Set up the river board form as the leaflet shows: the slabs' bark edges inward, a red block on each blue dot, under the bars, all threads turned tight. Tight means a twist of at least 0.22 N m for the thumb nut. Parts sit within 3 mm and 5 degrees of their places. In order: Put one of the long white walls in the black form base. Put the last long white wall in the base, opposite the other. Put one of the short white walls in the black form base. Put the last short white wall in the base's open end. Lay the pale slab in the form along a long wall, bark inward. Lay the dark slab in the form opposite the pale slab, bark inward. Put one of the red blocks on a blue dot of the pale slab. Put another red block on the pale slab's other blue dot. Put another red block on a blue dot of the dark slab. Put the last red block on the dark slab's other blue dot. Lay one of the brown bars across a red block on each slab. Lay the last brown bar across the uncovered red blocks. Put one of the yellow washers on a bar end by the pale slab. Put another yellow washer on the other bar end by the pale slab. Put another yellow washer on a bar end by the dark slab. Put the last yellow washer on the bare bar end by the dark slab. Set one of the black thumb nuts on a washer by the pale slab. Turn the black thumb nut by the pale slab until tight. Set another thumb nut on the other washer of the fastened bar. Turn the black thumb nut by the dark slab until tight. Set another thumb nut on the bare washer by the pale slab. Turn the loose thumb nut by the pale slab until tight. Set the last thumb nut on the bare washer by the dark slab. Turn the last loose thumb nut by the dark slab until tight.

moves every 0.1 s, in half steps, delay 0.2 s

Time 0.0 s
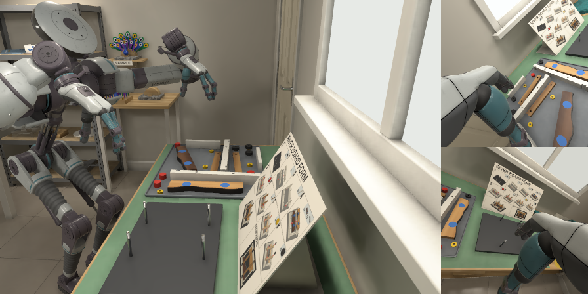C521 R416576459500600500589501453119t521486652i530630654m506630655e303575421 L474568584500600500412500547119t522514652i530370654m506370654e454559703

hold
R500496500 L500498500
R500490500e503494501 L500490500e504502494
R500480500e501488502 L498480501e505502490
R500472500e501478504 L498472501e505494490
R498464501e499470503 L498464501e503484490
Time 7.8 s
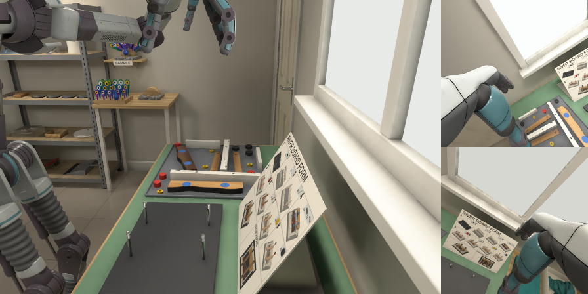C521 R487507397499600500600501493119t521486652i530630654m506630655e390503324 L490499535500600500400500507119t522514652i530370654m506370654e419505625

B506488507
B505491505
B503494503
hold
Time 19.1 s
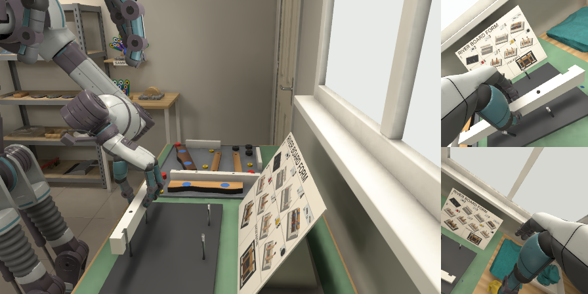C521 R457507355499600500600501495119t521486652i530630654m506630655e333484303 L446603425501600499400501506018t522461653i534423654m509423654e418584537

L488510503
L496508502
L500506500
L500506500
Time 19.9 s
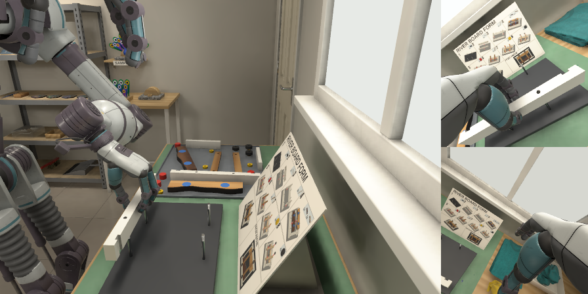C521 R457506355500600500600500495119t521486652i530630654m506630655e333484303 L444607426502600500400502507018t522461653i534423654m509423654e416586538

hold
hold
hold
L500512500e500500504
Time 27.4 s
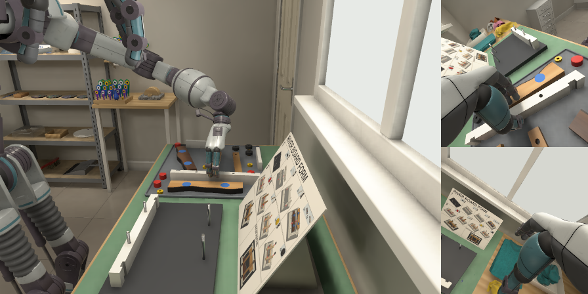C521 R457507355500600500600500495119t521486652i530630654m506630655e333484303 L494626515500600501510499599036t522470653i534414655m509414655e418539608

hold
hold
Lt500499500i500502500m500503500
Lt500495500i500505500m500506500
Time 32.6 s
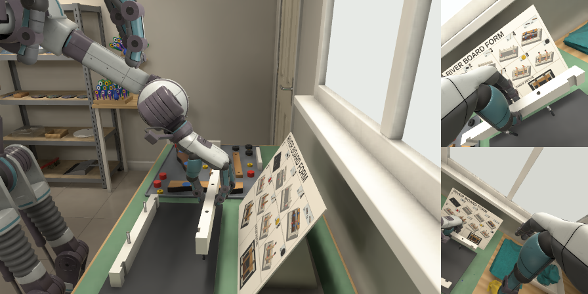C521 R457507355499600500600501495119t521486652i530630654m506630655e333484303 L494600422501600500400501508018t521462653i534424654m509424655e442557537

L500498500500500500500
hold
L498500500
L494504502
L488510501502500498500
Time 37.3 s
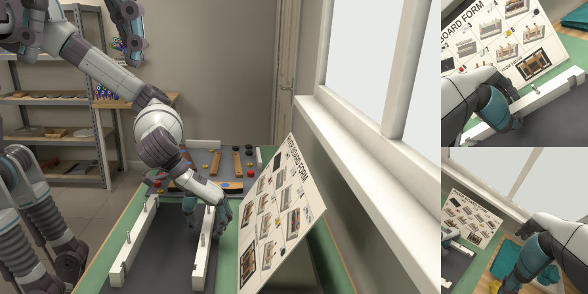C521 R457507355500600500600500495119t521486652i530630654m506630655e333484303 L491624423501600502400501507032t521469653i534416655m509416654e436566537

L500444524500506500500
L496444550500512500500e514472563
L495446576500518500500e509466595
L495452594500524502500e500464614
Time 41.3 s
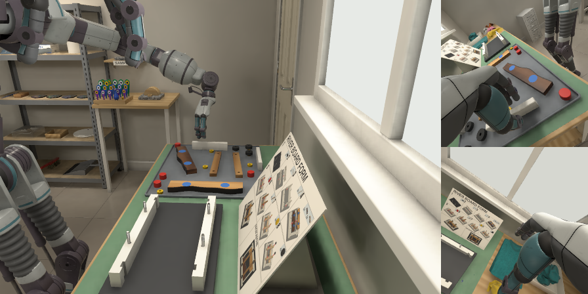C521 R457506355500600500600500495119t521486652i530630654m506630655e333484303 L477618604500600500512500599034t521470653i534415655m509415654e386516638

L538500477
L536504476
L521504485
hold
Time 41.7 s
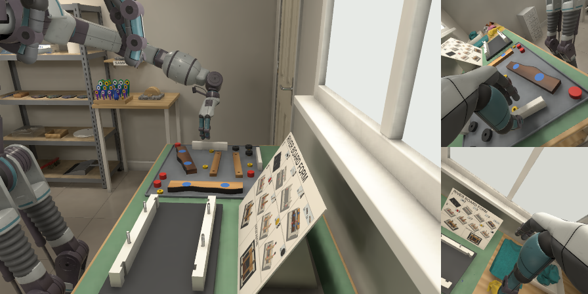C521 R457507355499600500600501495119t521486652i530630654m506630655e333484303 L485619599500600501512499599034t521470653i534415655m509415654e392519635

hold
hold
hold
hold
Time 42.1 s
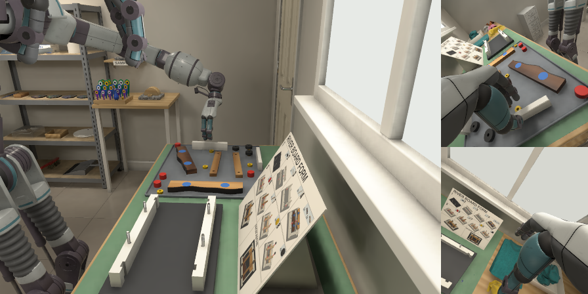C521 R456506355500600500600500495119t521486652i530630654m506630655e333484303 L485619599500600501512499599034t521470653i534415655m509415654e393519634

L504518500500502498500e508502495
L506536500e515510489
L506542500
L502540500
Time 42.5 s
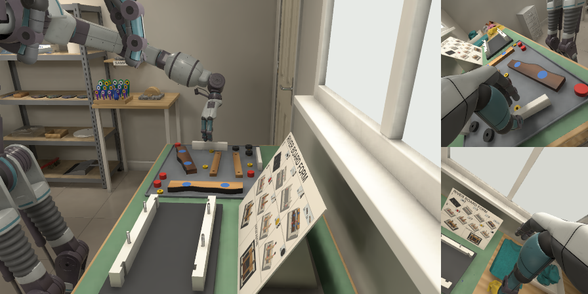C521 R457506355500600500600500495119t521486652i530630654m506630655e333484303 L486623599501600501513499599034t521470653i534415655m509415654e394520633

L502528500
L500520500
L498512500
hold
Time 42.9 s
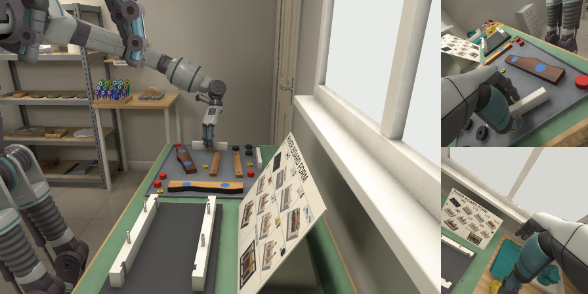C521 R457506355500600500600500495119t521486652i530630654m506630655e333484303 L486629599501600501513499599034t521470653i534415655m509415654e396524631

hold
Lt500497500i500505500m500503500
Lt500495500i500506500m500504500
Li500506499m500504500
Lt500496500i500506499m500505500
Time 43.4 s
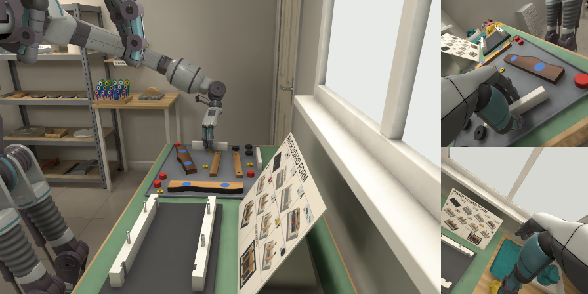C521 R457506355500600500600500495119t521486652i530630654m506630655e333484303 L486629599501600501513499599029t521467653i534419655m509418654e396524631

Lt500496500i500505500m500504500
Lt500496500m500505500
Lt500496500i500504500m500505500
Lt500496500i500505500m500505500
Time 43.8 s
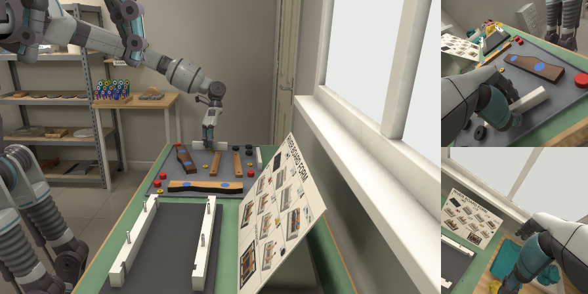C521 R457506355500600500600500495119t521486652i530630654m506630655e333484303 L486629599501600501513499599019t521463653i534424655m509422654e396524631

Lt500496500i500501500m500505500
Lt500497499i500502499m500501499
Lt501490497i499505498m500503498
Lt502484495i498509497m499507496
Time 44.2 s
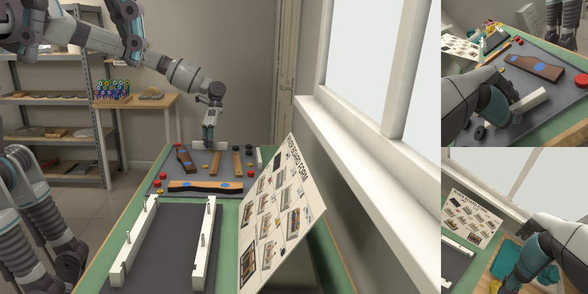C521 R457506355500600500600500495119t521486652i530630654m506630655e333484303 L486629599501600501513499599013t521460654i534426655m509427655e396524631

Lt502482494i498509497m499508496
Li498510497m499509497
hold
hold
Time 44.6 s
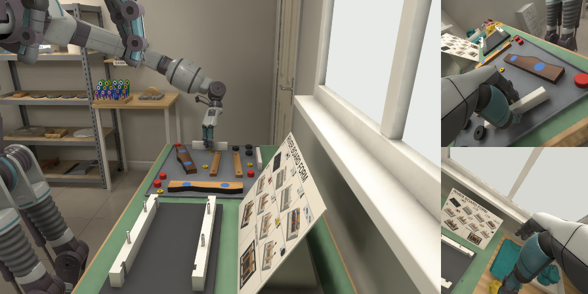C521 R457506355500600500600500495119t521486652i530630654m506630655e333484303 L486630599501600501513499599011t521458653i533427654m509427654e396524631

L500484498m500508496
L499468492
L496462468
L492468439
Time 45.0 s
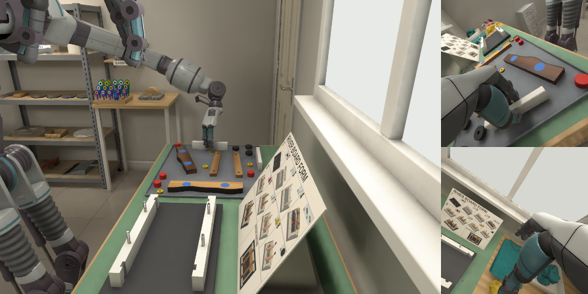C521 R457506355500600500600500495119t521486652i530630654m506630655e333484303 L486626599501600501513499599011t521458653i533427655m509427654e395523632

L492472415e500486506
L493472403e504488502
L489476395e506494498
L490476393e510498495
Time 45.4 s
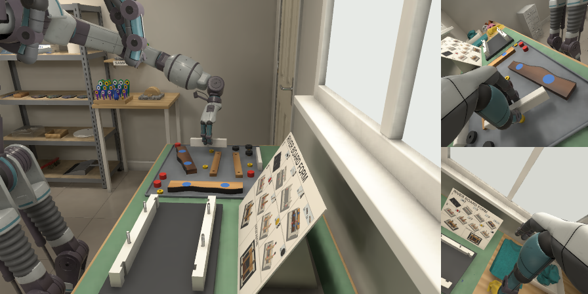C521 R456507355499600500600501495119t521486652i530630654m506630655e333484303 L485621585501600501513499599011t521458653i533427655m509427654e395520633

L488480391e517502491
L490480391498498500500e519504489
L490480393e523504486
L490478393
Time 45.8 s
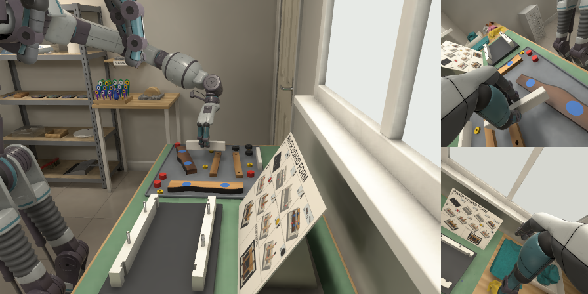C521 R457507355499600500600501495119t521486652i530630654m506630655e333484303 L482616562501600501513499599011t521458653i533427655m509427654e398520631

L490480391500500502500
L488484393
L490484391500498500500e538508473
L490482391e542504471
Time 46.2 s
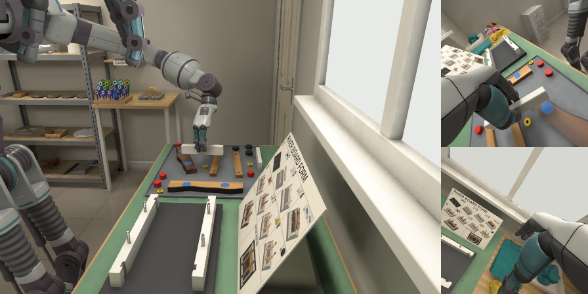C521 R457507355499600500600501495119t521486652i530630654m506630655e333484303 L480612536500600502512498599011t521458653i533427655m509427654e404522627

L490480391e544508467
L486484393e545512463
L490482393e547512457
L490482391e549510453
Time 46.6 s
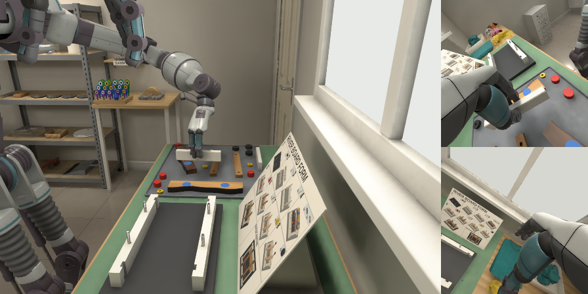C521 R457507355499600500600501495119t521486652i530630654m506630655e333484303 L477609513500600502511498599011t521458653i533427655m509427654e414524619

L490486391500498500500e552512448
L490484391e552512444
L490484391e552512440
L488486391e553512436
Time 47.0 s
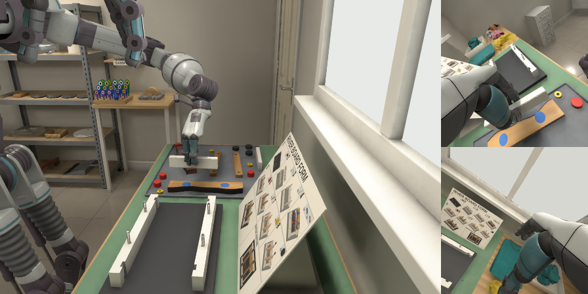C521 R457506355499600500600501495119t521486652i530630654m506630655e333484303 L475605490500600503511498599011t521458653i533427655m509427654e425526608

L488486391e551510431
L490486391e549508427
L488486391500498500500e548508423
L488488391e546510421
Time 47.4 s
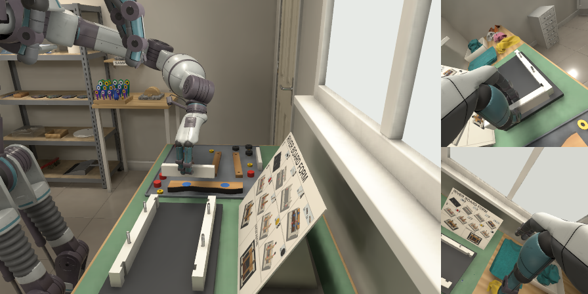C521 R457506355499600500600501495119t521486652i530630654m506630655e333484303 L473603470500600502510498599011t521458653i533427655m509427654e437528593

L488488391e544510417
L490492391e540510415
L490496391e536510410
L488500391e531510406
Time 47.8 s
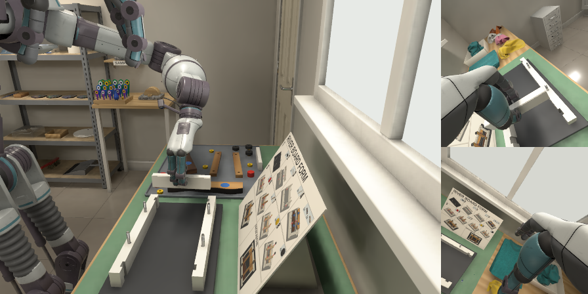C521 R457507355499600500600501495119t521486652i530630654m506630655e333484303 L471600444499600503510497599011t521458653i533427655m509427654e446530575

L488504391500498500500e527512404
L488504391e523512401
L488506391e517512401
L490506393e513510401
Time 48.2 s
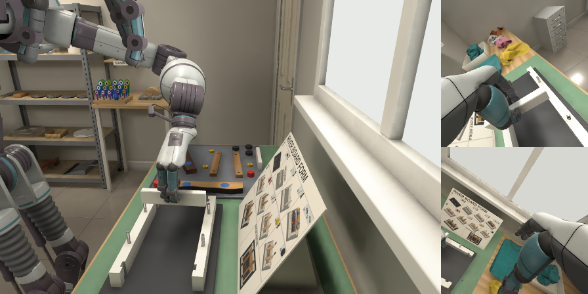C521 R457506355499600500600501495119t521486652i530630654m506630655e333484303 L469601423499600503509497600011t521458653i533427655m509427654e452532554

L489518401e505514406
L488532411e498522414
L493536425e495522427
L494534441
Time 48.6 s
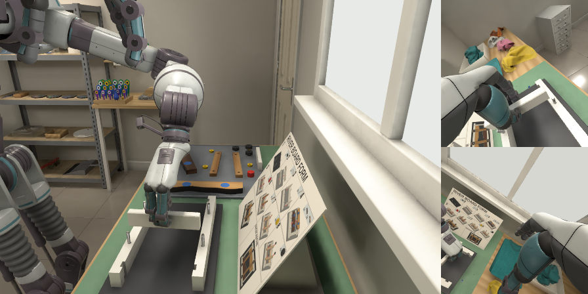C521 R457506355499600500600501495119t521486652i530630654m506630655e333484303 L466605399499600504509496600011t521458653i533427655m509427654e454535533

L497528462498498498500
L498522478
L499516490
L498508496500500500500
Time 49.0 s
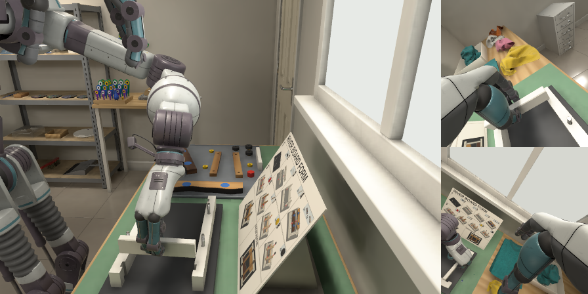C521 R457506355500600500600500495119t521486652i530630654m506630655e333484303 L465611389499600503508497600011t521458653i533427655m509427654e453539524

L500502498
Lt501484495m499509496
hold
hold
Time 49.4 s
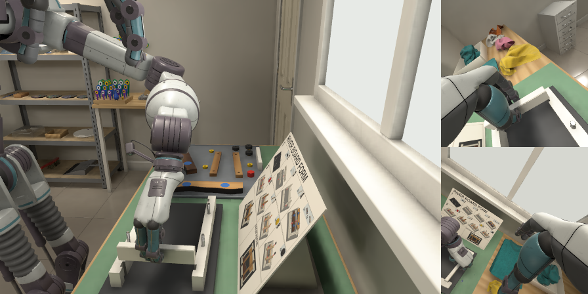C521 R457507355500600500600500495119t521486652i530630654m506630655e333484303 L465612389499600503508497600011t521458653i533427655m509427654e452539523

L502504502498500500500
L504510502496498500500
L502514500496498500500
L502514500
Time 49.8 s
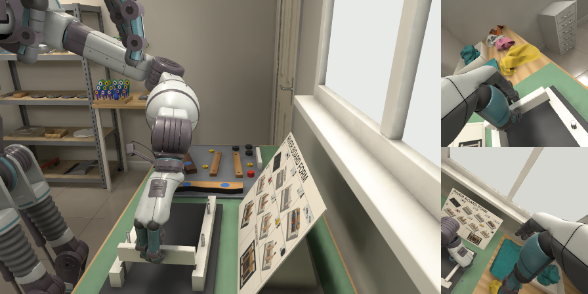C521 R457507355500600500600500495119t521486652i530630654m506630655e333484303 L465614389499600502507498600011t521458653i533427655m509427654e452541523

L500514500
L500512500
L500512500
L500514500
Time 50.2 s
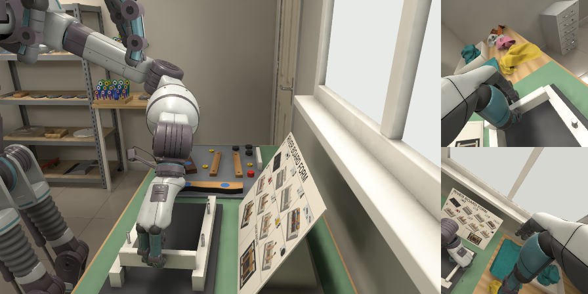C521 R457506355500600500600500495119t521486652i530630654m506630655e333484303 L465616389499600501507499600011t521458653i533427655m509427654e451542523

L500522500
L500528500
L500532500
L500530500
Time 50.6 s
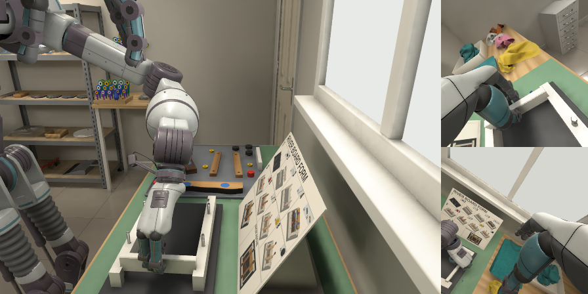C521 R457506355500600500600500495119t521486652i530630654m506630655e333484303 L466621389499600501507499600011t521458653i533427655m509427654e450545523

L500520500e496504496
L500512500
hold
hold
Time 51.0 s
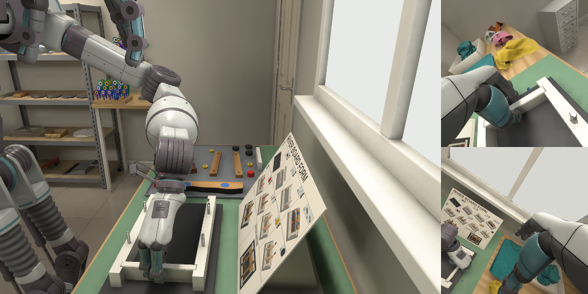C521 R457506355500600500600500495119t521486652i530630654m506630655e333484303 L466625389500600501507499600011t521458653i533427655m509427654e449546522

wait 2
Lt501492498i500505498m499504498
Lt499500500i500501500m500501500
Lt500501500i500499500m500499500
hold
Lt500500499i500499500m500499500
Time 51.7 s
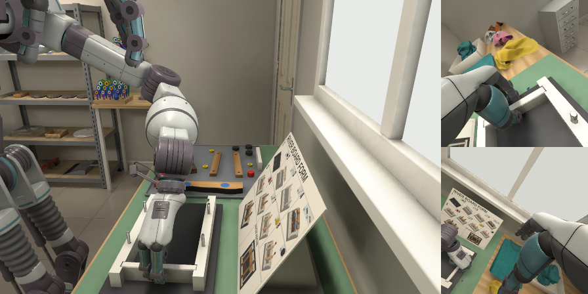C521 R457507355500600500600500495119t521486652i530630654m506630655e333484303 L465626389500600501507499600015t521461653i534426655m509426654e449547522

Lt500501500i500499500m500499500
Lt500505500i499494500m500494500
Lt500507501i500492500m500492500
Lt500505500i500494500m500494500
Lt500501500
hold
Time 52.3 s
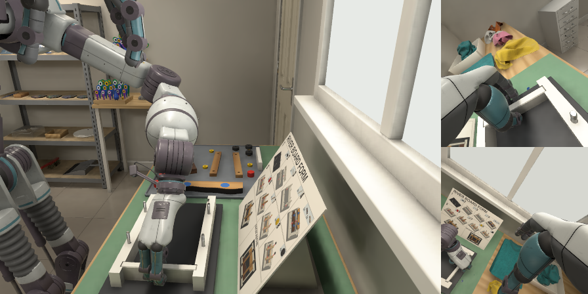C521 R457506355500600500600500495119t521486652i530630654m506630655e333484303 L465626389500600501507499600028t521466653i533418655m509418654e448547522

hold
L500480500
L502458504t500502500i500498500m500498500
L512444523500494500500t500503500i500497500m500497500
L519448547500488500500
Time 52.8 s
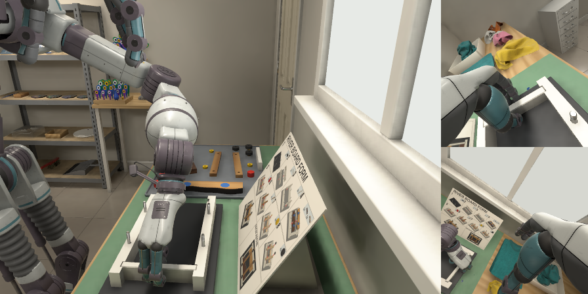C521 R457507355500600500600500495119t521486652i530630654m506630655e333484303 L466623389500600501507499600028t521466653i533418655m509418654e450545523

L533458575500482500500e512474579
L541470593500476500500e507476593
L545478601500472502500e499482600
L545480601500472502500e491486598
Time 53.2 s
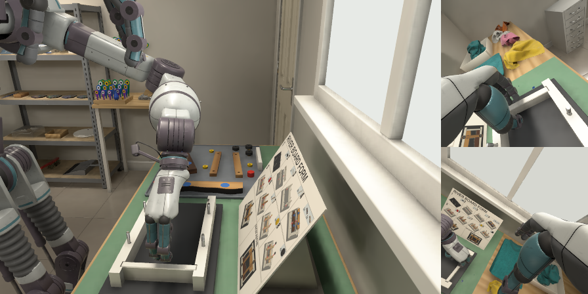C521 R457507355500600501600500495119t521486652i530630654m506630655e333484303 L471613400500600501497499600033t521469653i533415655m509415654e452539539

L545478601500474500500e487486595
L545478601500474500500e483484591
L543482601500474500500e482486587
L545482601502472500500e478486585
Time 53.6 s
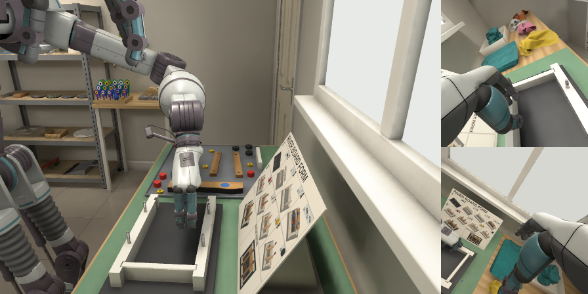C521 R457507355500600501600500495119t521486652i530630654m506630655e333484303 L481608425500600500474500597033t521469653i533415655m509415654e449537559

L547486604502472500500e474488580
L547490602500474500500e471488576
L545498601500474500500e469490574
L545506603500472500500e467494568
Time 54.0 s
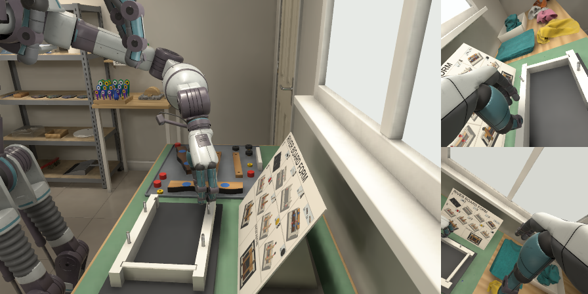C521 R457506355500600501600500495119t521486652i530630654m506630655e333484303 L490604444500600500458500591033t521469653i533415655m509415654e444534577

L545510603502472500500
L545508603502472500500
L545510603500472500500
L545510603500472500500e466492554
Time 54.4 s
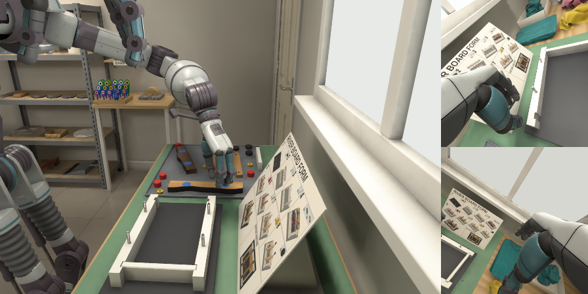C521 R457506355500600500600500495119t521486652i530630654m506630655e333484303 L499605466500600500440500580033t521469653i533415655m509415654e436533591

L545512601500474500500e469490548
L547512602500474498500e469492544
L547514604502472498500
L545512603502472500500
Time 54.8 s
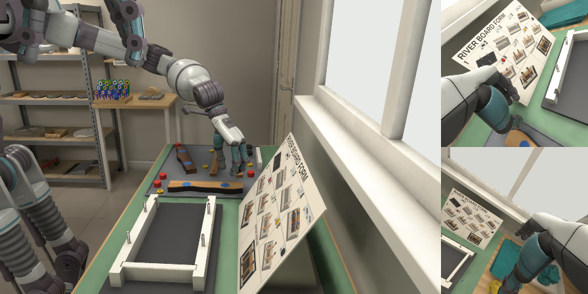C521 R457506355500600500600500495119t521486652i530630654m506630655e333484303 L510608490500600499424500565033t521469653i533415655m509415654e429532602

L545512601500472500500
L545514601500472500500e474494530
L543516601500474498500e476492524
L545514603502474498500e478494523
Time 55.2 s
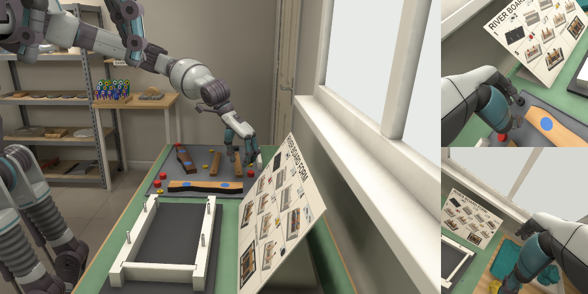C521 R457506355500600500600500495119t521486652i530630654m506630655e333484303 L520611512499600499412500547033t521469653i533415655m509415654e423531609

L545514601502472498500e481498519
L543520601500472500500e485502515
L545516599500472500500e487500511
L543516599500474498500e491500507
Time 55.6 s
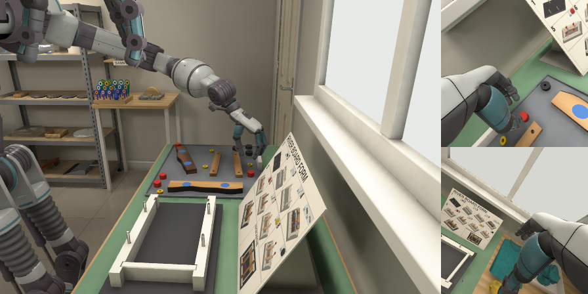C521 R457507355500600500600500495119t521486652i530630654m506630655e333484303 L529614534500600499404500529033t521469653i533415655m509415654e419530613

L538518591502476498500
L532516579502478500500
L528514562502482500500
L523512548502488498500
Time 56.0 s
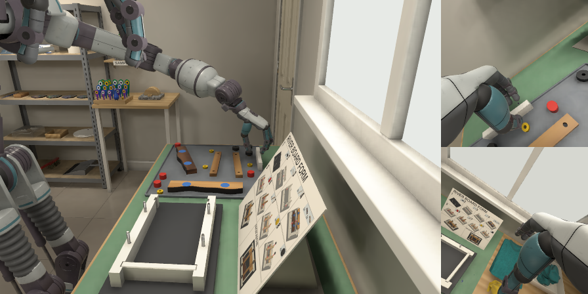C521 R457506355500600500600500495119t521486652i530630654m506630655e333484303 L538617553499600499401499511033t521469653i533415655m509415654e417530614

L512508527500494498500
hold
hold
L500500500
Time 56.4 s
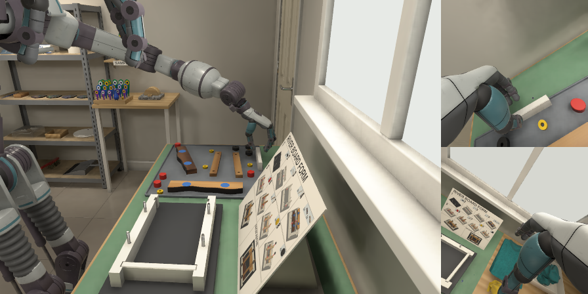C521 R457507355500600500600500495119t521486652i530630654m506630655e333484303 L541619560500600499400500506033t521469653i533415655m509415654e417531614

L500504500
L500518500502498500500
L498534500504498500500
L496540500
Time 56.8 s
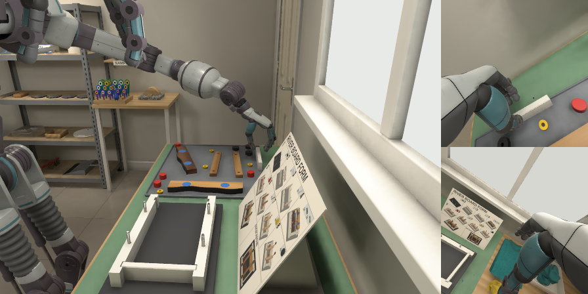C521 R457506355500600500600500495119t521486652i530630654m506630655e333484303 L541620560500600500400500506033t521469653i533415655m509415654e417532613

L498536500
L500528500e504506494
L500520500
L500510500
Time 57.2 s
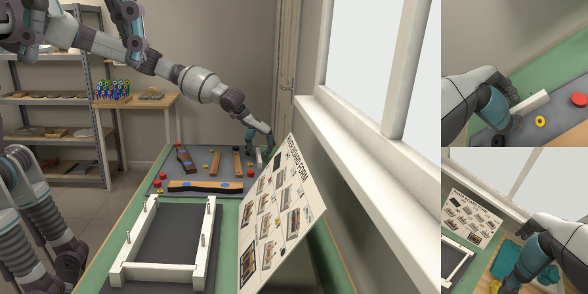C521 R457506355500600500600500495119t521486652i530630654m506630655e333484303 L540628560500600501400500505033t521469653i533415655m509415654e418535611

hold
hold
Lt501498500i500503500m500502500
Lt501495500i500506500m500505500
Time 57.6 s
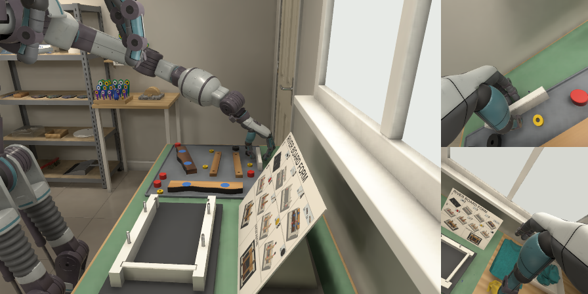C521 R457506355500600500600500495119t521486652i530630654m506630655e333484303 L540629560500600501400500505033t521469653i533415655m509415654e418535611

Li500506500m500505500
Lt500496500i500506499m500505500
Lt500497500i500506499m500505500
Lt500497500i500505500m500505500
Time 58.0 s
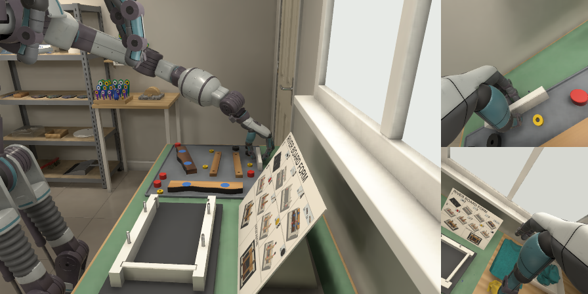C521 R457506355500600500600500495119t521486652i530630654m506630655e333484303 L540629560500600501400500505022t522464653i533422655m509420654e418535611

Lt500497500i500504500m500505500
Lt500496500i500504500m500505500
Li500501500m500505500
Lt500498499i500501499m500501499
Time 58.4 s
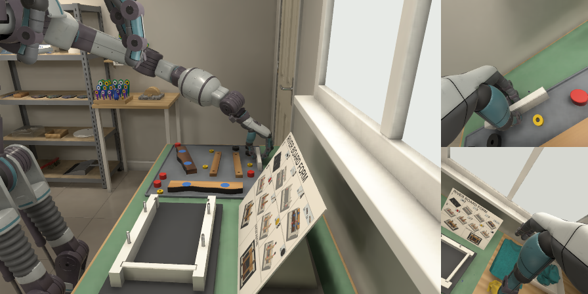C521 R457506355500600500600500495119t521486652i530630654m506630655e333484303 L540629560500600501400500505014t522461653i534427655m509426655e418535611

L500502502t500491497i499505498m500504497
Lt501484495i499508497m499507496
L500500500t501482494i498509497m499508496
Lt501483495
hold
